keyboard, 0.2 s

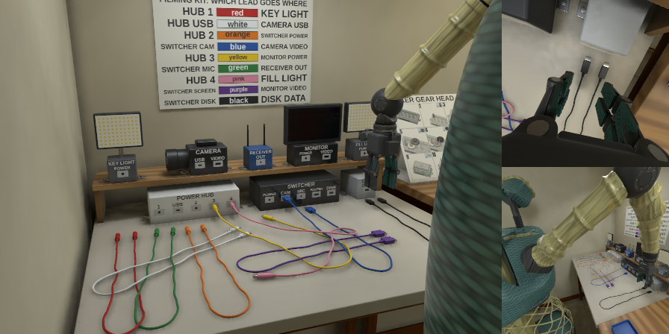R 379 354 1124, -1 100 -1, 95 1 30, 51. Base. Camera 431, 0 26 97, 100 1 0

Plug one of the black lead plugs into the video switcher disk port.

> d18 f7 w18
